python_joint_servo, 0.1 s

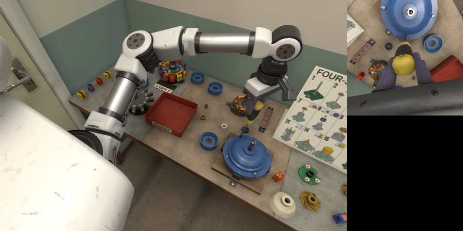R joints -18 110 81 90 69 99 44, 688 -264 1028, -1 0 -100, -87 49 1, 30. Torso joints 573. Base. Camera 199 -266 1499, 54 34 -77, 53 -85 -1
arm.servo_j([-0.310, 1.927, 1.409, 1.573, 1.203, 1.728, 0.767])
arm.gripper.move(0.030)
torso.move(0.573)
base.move(0.000, 0.000, 0.000)

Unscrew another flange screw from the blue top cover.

arm.servo_j([-0.319, 1.969, 1.456, 1.579, 1.163, 1.688, 0.251])
arm.gripper.move(0.020)
